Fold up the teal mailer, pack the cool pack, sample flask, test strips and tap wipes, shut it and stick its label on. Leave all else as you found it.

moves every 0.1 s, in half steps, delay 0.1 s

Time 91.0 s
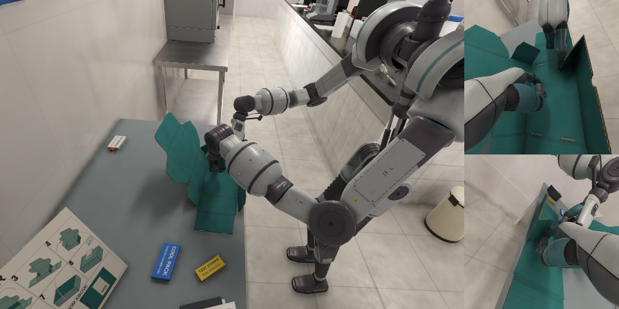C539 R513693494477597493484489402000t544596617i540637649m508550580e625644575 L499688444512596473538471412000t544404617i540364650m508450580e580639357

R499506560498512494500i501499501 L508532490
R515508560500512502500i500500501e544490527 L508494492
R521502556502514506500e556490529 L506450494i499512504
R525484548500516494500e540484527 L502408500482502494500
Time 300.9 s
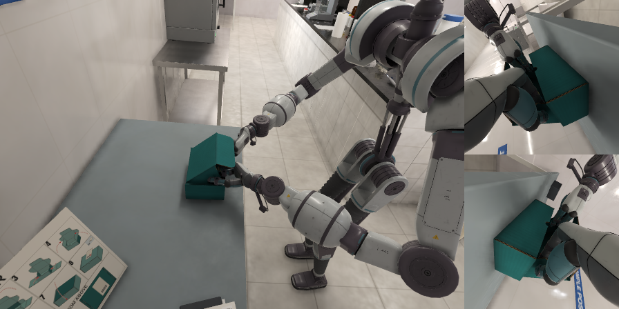C539 R493670474401514497503500400000t522541652i526558652m509556578e619639586 L494670428401514498502500400000t522460652i526443652m509444579e633644330

hold
hold
Lt502477493i504521489
Lt501491497i502508496
Lt500501500i500500499
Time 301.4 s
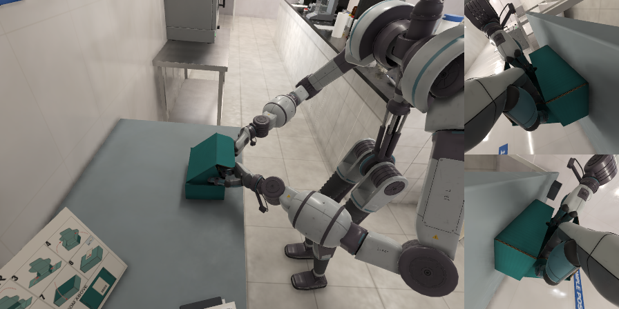C539 R493670474401513497503500400000t522541652i526558652m509556578e619639585 L494671429401513498502500400000t522460652i526442652m509444579e634645331

Li499500500
Li499499500
Lt500499499i500499500
Lt501501500i500497500
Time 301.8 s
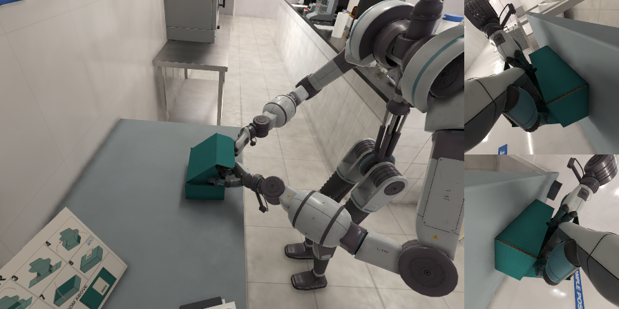C539 R493671474401513497503500400000t522541652i526558652m509556578e619639585 L494671429401514498502500400001t521463652i526441652m509444579e634645331

Lt501504500i499490501m500501503
Lt500508501i497481502m500501507
Lt500512500i497479502m500500507
Lt500514500i497481501m500499505
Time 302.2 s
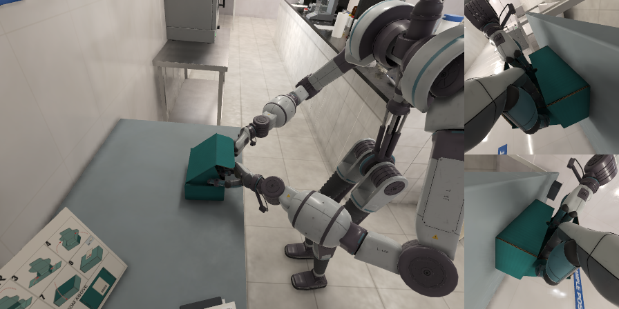C539 R493671474401513497503500400000t521541652i526558652m509556578e619639586 L494671429401514498502500400015t521471653i524426654m509445584e633644331

Lt501515500i498485501m500500503
Lt501515499i499487500m500500503
Lt500508500i499488500m500500503
Li499490500m500501505
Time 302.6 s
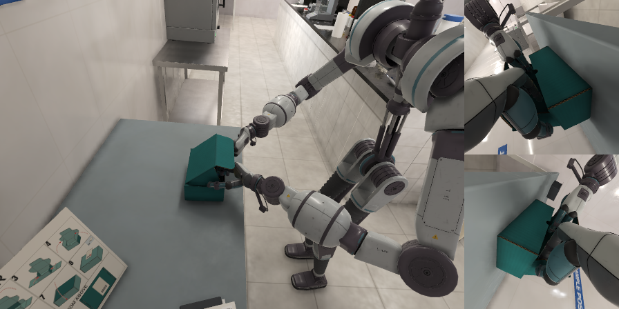C539 R493671474401514497503500400000t521541652i526558652m509556578e619639586 L494671429401514498502500400044t522490652i522406655m509444589e633644331

Lt499499501
Lt500497501
hold
Lt500497500
